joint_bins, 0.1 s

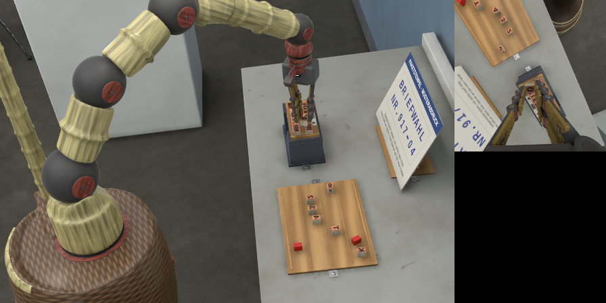R joints -14 35 23 68 -1 53 -27, 711 169 172, 0 -1 -100, -66 75 -1, 21. Torso joints 279. Camera 6 -1232 1385, 24 73 -64, 90 -41 -13

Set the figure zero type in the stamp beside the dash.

122 134 125 120 128 133 120 26 128
